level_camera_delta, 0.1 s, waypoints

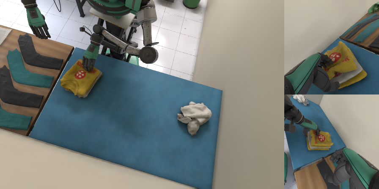R -470 817 670, 0 100 0, 33 0 -94, 46, tips 15 16 124, 21 77 125, 4 77 125, -13 77 122, -28 79 109. L -249 949 548, -11 95 -29, 35 31 88, 61, tips 15 -9 124, 21 -84 125, 4 -85 125, -12 -85 121, -28 -87 109. Base. Camera 1031, 8 93 35, 100 -9 0

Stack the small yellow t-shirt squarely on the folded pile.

R499501500500501500499t500500500i500500500m500499500r500500500l500499500 L501489500501500500501t500500500i500499499m500500500r500500500l500500500 B500500500
